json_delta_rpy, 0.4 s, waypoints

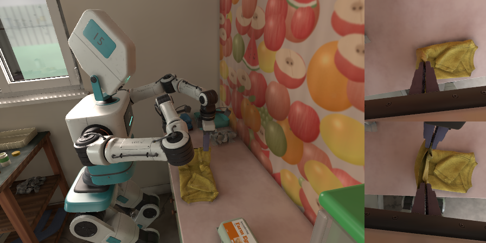R 363 -30 153, 21 8 -97, -6 -99 -10, 4. L 478 -35 152, -5 11 -99, -6 -99 -10, 4. Base. Camera 326 -883 701, 5 90 -43, 99 -10 -8

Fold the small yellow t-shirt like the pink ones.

{"right": {"position": {"x": 0.3, "y": 4.4, "z": 0.0}, "rotation": {"roll": 0.0, "pitch": 0.0, "yaw": 0.7}, "grip": 0.04}, "left": {"position": {"x": 0.8, "y": 6.2, "z": 0.1}, "rotation": {"roll": 0.0, "pitch": 0.0, "yaw": 0.7}}, "base": {"forward": 0.0, "left": 0.0, "turn_left": -1.4}}
